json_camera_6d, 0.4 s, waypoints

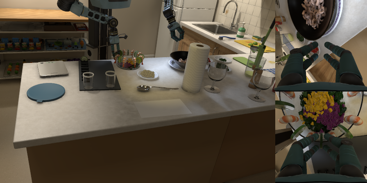R -150 -265 1673, 7 87 49, 11 49 -87, 11, tips 19 -13 131, 19 15 131, -19 13 131, -19 -15 131. L 329 -415 1879, 41 90 13, -71 23 66, 15, tips 19 16 131, 19 -15 131, -19 -16 131, -19 15 131. Base. Camera 1570, 9 -88 -47
{"right": {"position": [-0.150, -0.265, 1.673], "rotation": [0.991, -0.118, 0.057, 0.107, 0.486, -0.867], "gripper": 0.011, "thumb": [0.019, -0.013, 0.131], "index": [0.019, 0.015, 0.131], "middle": [-0.019, 0.013, 0.131], "ring": [-0.019, -0.015, 0.131]}, "left": {"position": [0.329, -0.415, 1.879], "rotation": [-0.567, 0.365, -0.738, -0.712, 0.234, 0.662], "gripper": 0.015, "thumb": [0.019, 0.016, 0.131], "index": [0.019, -0.015, 0.131], "middle": [-0.019, -0.016, 0.131], "ring": [-0.019, 0.015, 0.131]}, "base": [0.000, 0.000, 0.000]}

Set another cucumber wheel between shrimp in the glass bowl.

{"right": {"position": [-0.152, -0.277, 1.666], "rotation": [0.991, -0.118, 0.057, 0.107, 0.486, -0.867], "gripper": 0.013, "thumb": [0.019, -0.014, 0.131], "index": [0.019, 0.016, 0.131], "middle": [-0.019, 0.013, 0.131], "ring": [-0.019, -0.014, 0.131]}, "left": {"position": [0.329, -0.415, 1.879], "rotation": [-0.567, 0.364, -0.739, -0.712, 0.234, 0.662], "gripper": 0.015, "thumb": [0.019, 0.016, 0.131], "index": [0.019, -0.016, 0.131], "middle": [-0.019, -0.016, 0.131], "ring": [-0.019, 0.016, 0.131]}, "base": [0.000, 0.000, 0.000]}
